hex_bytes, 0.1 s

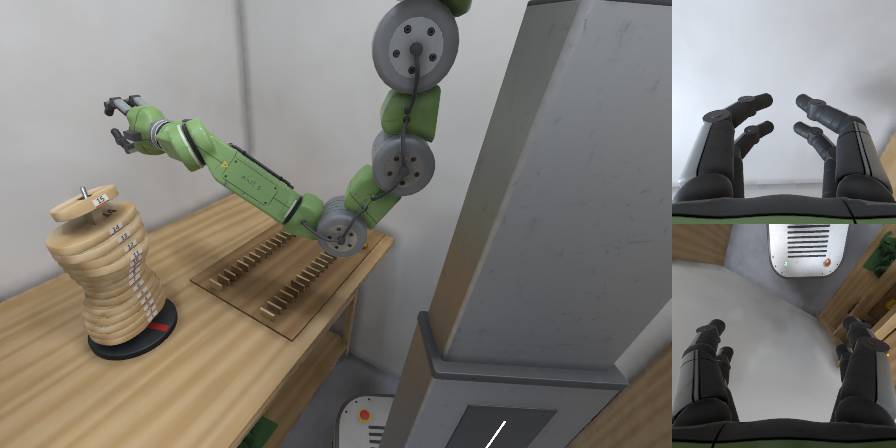R 456 437 691, 1 100 0, -100 1 2, 126, tips 18 -74 147, 18 74 147, -18 74 147, -18 -74 147. L -444 207 689, -83 4 56, 3 100 -2, 25, tips 19 20 146, 18 -21 146, -18 -20 146, -18 20 146. Base. Camera 637, 4 53 85, 100 -8 0

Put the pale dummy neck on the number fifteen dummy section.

8067F18008008008000008008008008008008008008008008008008008057F27EB800800800CDF8008008008008008008008008008008008008408467D9
